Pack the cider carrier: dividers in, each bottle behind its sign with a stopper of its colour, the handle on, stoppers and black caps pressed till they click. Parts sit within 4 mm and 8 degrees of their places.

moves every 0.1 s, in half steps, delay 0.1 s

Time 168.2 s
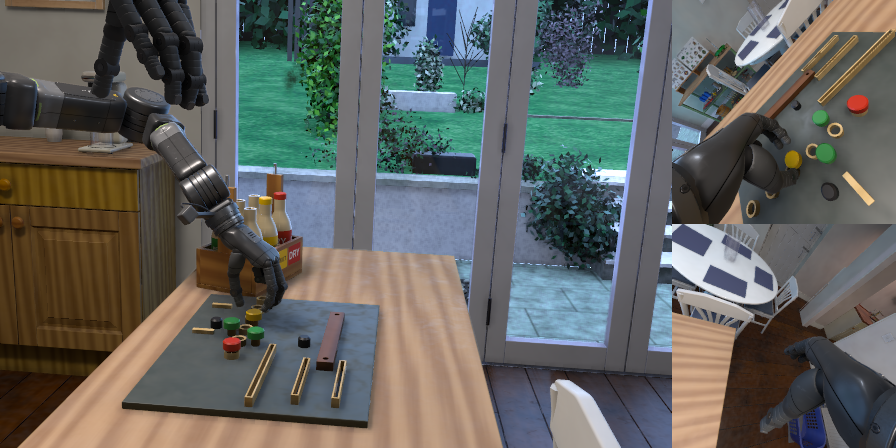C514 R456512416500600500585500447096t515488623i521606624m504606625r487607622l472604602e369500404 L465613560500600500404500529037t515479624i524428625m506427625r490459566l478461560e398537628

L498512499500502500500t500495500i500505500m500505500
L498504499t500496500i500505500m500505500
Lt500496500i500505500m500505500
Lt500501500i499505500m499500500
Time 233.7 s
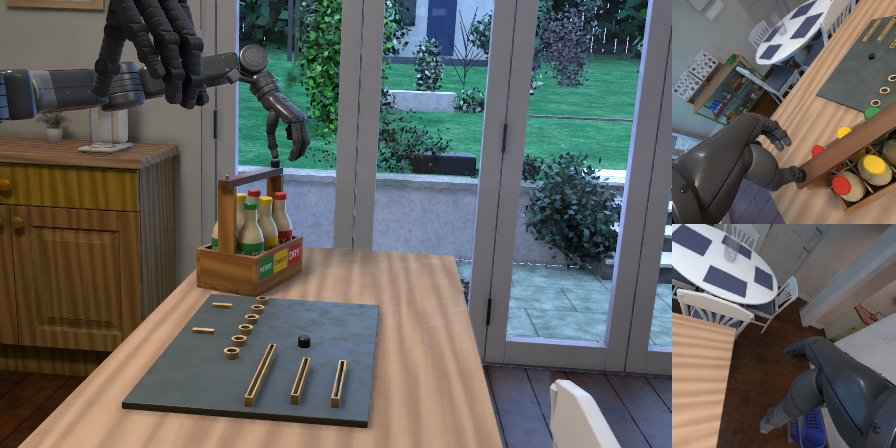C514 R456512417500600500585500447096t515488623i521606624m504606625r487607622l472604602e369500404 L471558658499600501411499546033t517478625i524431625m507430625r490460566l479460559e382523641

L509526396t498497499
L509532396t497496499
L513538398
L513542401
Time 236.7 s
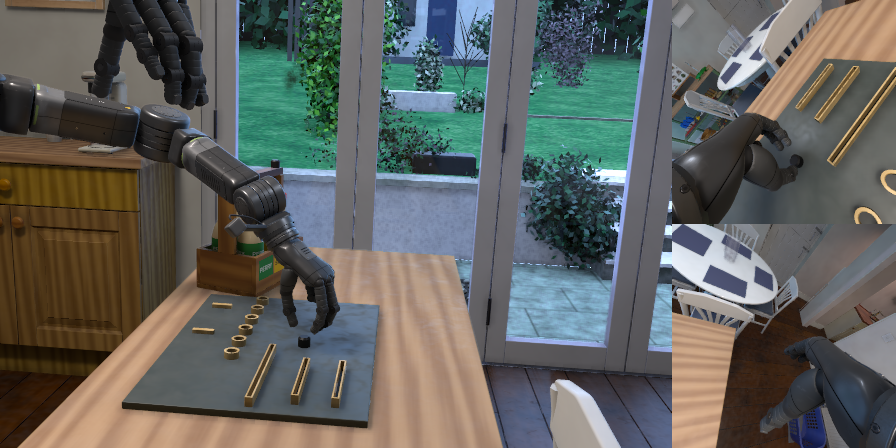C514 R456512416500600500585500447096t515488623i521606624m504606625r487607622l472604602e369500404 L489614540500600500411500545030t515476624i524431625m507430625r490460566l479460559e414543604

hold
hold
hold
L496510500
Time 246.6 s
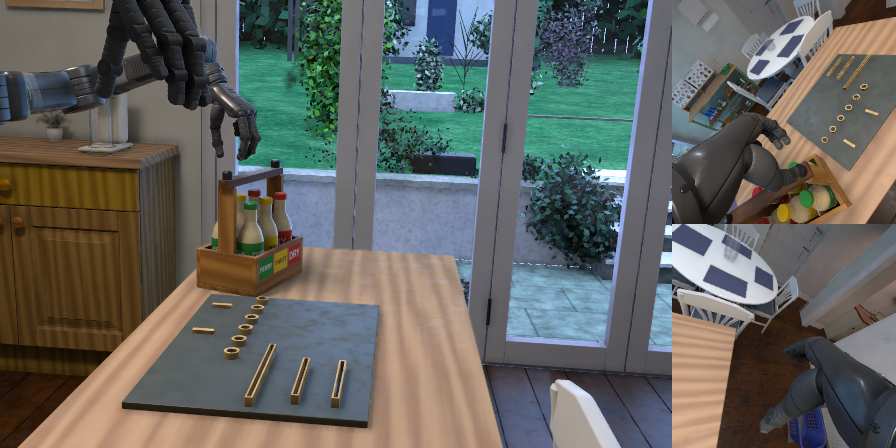C514 R456512417500600500585500447096t515488623i521606624m504606625r487607622l472604602e369500404 L446550613500600500411500545041t517481625i523426625m506425625r490459566l478461560e356526652

L444458477e482508506
L463482484e486506503
L482494491e492502502
L493498496e499500502
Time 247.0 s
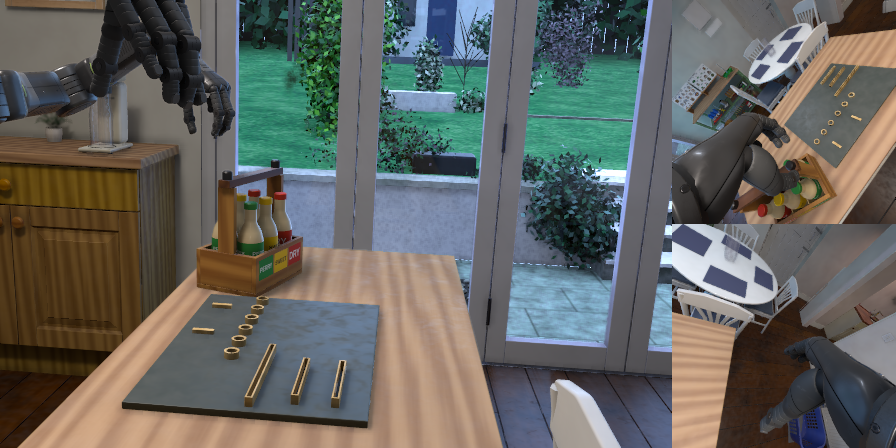C514 R455512417500600500585500447096t515488623i521606624m504606625r487607622l472604602e369500404 L434540608501600500411501545044t515483624i523424625m506424625r490459566l478461560e352527652

Le502500501
hold
hold
hold
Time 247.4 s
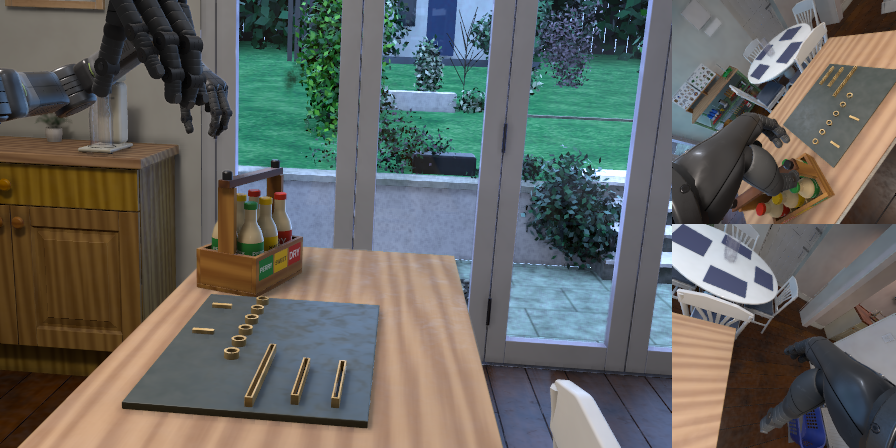C514 R456512417500600500585500447096t515488623i521606624m504606625r487607622l472604602e369500404 L433540608500600500411500545044t515483624i523424625m506424625r490459566l478461560e351527652

hold
hold
hold
hold
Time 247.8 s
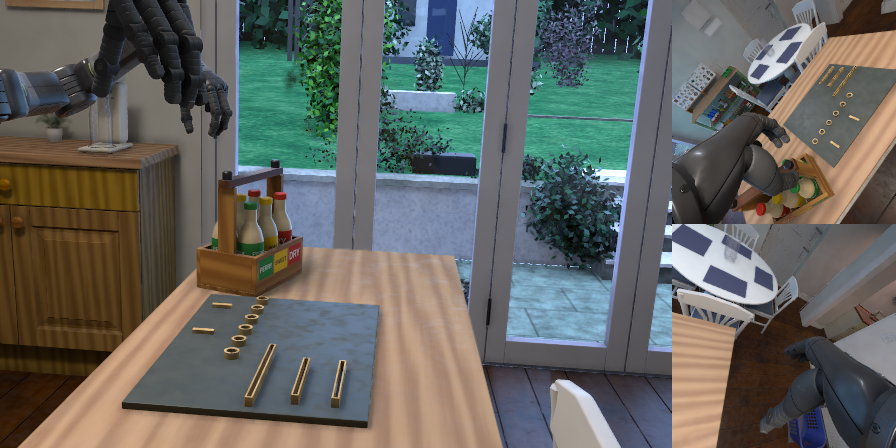C514 R456512417500600500585500447096t515488623i521606624m504606625r487607622l472604602e369500404 L433540608500600500411500545044t515483624i523424625m506424625r490459566l478461560e351527652

hold
hold
hold
hold
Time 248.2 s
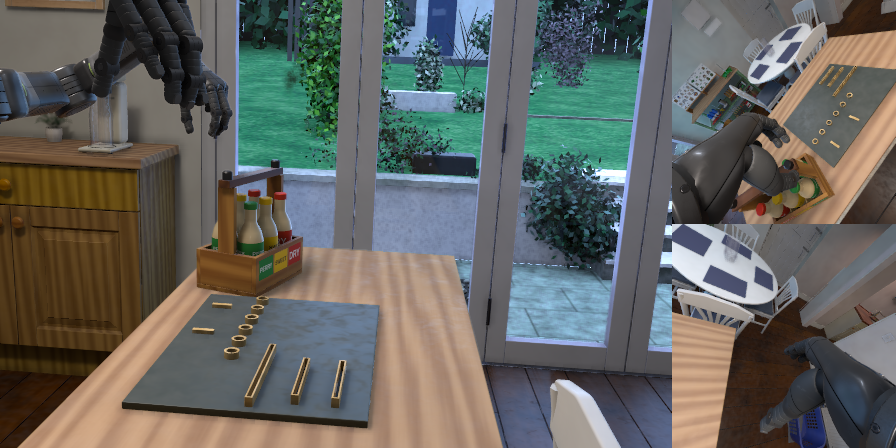C514 R456512417500600500585500447096t515488623i521606624m504606625r487607622l472604602e369500404 L433540608500600500411500545044t515483624i523424625m506424625r490459566l478461560e351527652

done
